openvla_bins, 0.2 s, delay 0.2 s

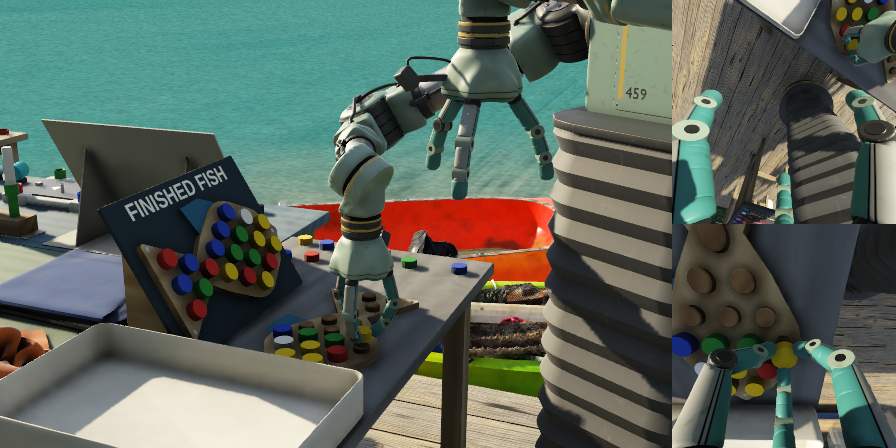R 39 158 1348, 1 95 30, 60 23 -77, 23, tips 0 -18 146, 17 10 146, -17 10 146. L 172 -63 1071, 1 96 30, -58 -23 78, 142, tips 0 82 147, 71 -41 147, -71 -41 147. Base. Camera 601, -1 -95 -30

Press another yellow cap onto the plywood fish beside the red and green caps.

127 138 131 128 128 128 14 128 127 129 127 128 127 129 127 127 128 128 128 128 128 128 255 128 128 128 128 128 128 128 128 128 128 128 128
